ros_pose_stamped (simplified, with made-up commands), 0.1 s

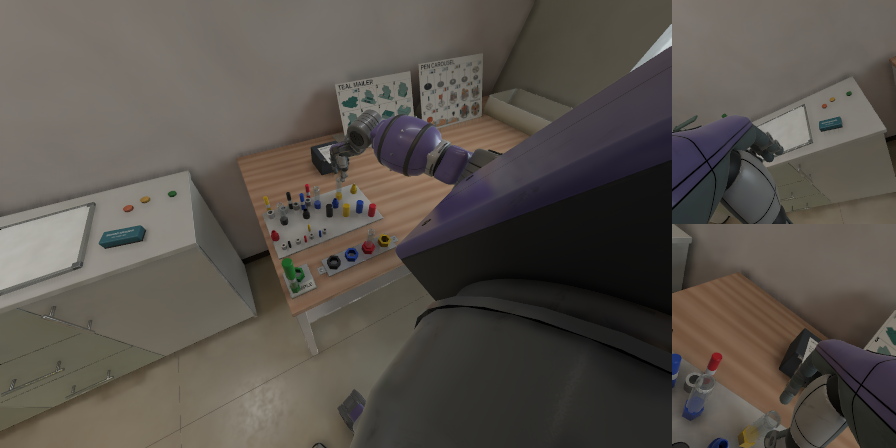R 524 -489 114, -1 1 -100, 95 -31 -1, 19, tips 15 23 124, 15 70 126, 6 44 74, -10 40 66. L 447 265 445, 0 0 -100, -100 0 0, 96, tips 15 12 123, 21 -106 124, 4 -106 125, -13 -107 122. Base. Head -45 50. Camera 104 -54 577, 45 -45 -77, -71 -71 0
right_pose: {position: {x: 0.5238, y: -0.4887, z: 0.1142}, orientation: {x: -0.808, y: -0.589, z: 0.001, w: 0.004}}
right_gripper: {position: 0.0189}
right_thumb: {thumb_x: 0.0148, thumb_y: 0.0230, thumb_z: 0.1244}
right_index: {index_x: 0.0153, index_y: 0.0703, index_z: 0.1256}
right_middle: {middle_x: 0.0063, middle_y: 0.0435, middle_z: 0.0738}
right_ring: {ring_x: -0.0099, ring_y: 0.0404, ring_z: 0.0660}
left_pose: {position: {x: 0.4469, y: 0.2646, z: 0.4452}, orientation: {x: -0.707, y: 0.707, z: -0.001, w: 0.000}}
left_gripper: {position: 0.0960}
left_thumb: {thumb_x: 0.0151, thumb_y: 0.0120, thumb_z: 0.1231}
left_index: {index_x: 0.0211, index_y: -0.1057, index_z: 0.1242}
left_middle: {middle_x: 0.0040, middle_y: -0.1062, middle_z: 0.1253}
left_ring: {ring_x: -0.0125, ring_y: -0.1069, ring_z: 0.1215}
base: {forward: 0.0000, left: 0.0000, turn_left: 0.000}
head: {pan: -0.785, tilt: 0.873}

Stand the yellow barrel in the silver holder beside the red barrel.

right_pose: {position: {x: 0.5267, y: -0.4902, z: 0.1132}, orientation: {x: -0.811, y: -0.585, z: 0.000, w: -0.001}}
right_thumb: {thumb_x: 0.0149, thumb_y: 0.0229, thumb_z: 0.1244}
right_index: {index_x: 0.0152, index_y: 0.0691, index_z: 0.1256}
right_middle: {middle_x: 0.0061, middle_y: 0.0438, middle_z: 0.0733}
right_ring: {ring_x: -0.0095, ring_y: 0.0408, ring_z: 0.0656}
left_pose: {position: {x: 0.4465, y: 0.2645, z: 0.4452}, orientation: {x: -0.707, y: 0.707, z: -0.001, w: 0.000}}
base: {forward: -0.0001, left: -0.0002, turn_left: 0.000}
